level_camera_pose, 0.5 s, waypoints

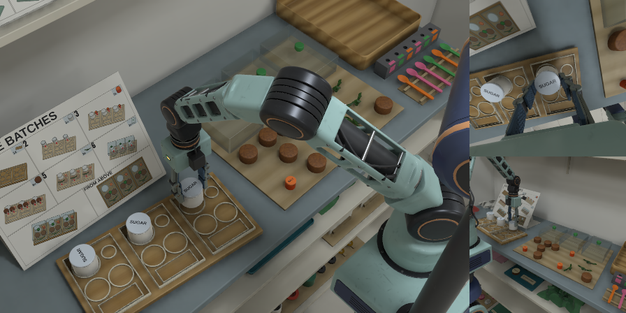R -104 1161 819, 1 100 0, 80 -1 60, 57. Base. Camera 1251, 0 79 62, 100 0 0
R474790455501600500580499560057 B500500500

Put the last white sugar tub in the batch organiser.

R474791455501600500580499560051
